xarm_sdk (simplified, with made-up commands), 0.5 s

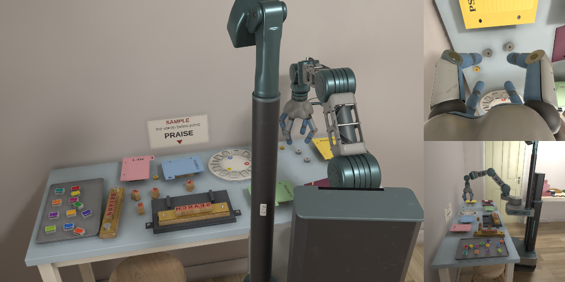R 648 14 94, -1 0 -100, -81 59 1, 75, tips 0 -47 157, 47 0 158, 0 47 157, -48 0 158. Base. Camera -758 192 920, 85 9 -52, 8 -100 -4
arm.set_servo_cartesian([648.4, 13.5, 94.5, 179.7, -0.1, -125.9])
arm.set_gripper_position(398)
arm.move_thumb(0.0, -47.0, 157.4)
arm.move_index(47.4, 0.0, 157.7)
arm.move_middle(0.0, 47.2, 157.4)
arm.move_ring(-47.6, 0.0, 157.8)
base.move(0.0, 0.0, 0.0)

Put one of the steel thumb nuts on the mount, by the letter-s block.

arm.set_servo_cartesian([668.5, -3.2, 65.5, 180.0, 0.4, -126.4])
arm.set_gripper_position(400)
arm.move_thumb(0.0, -46.8, 157.1)
arm.move_index(47.3, 0.0, 157.7)
arm.move_middle(0.0, 47.4, 157.9)
arm.move_ring(-47.6, 0.0, 157.9)
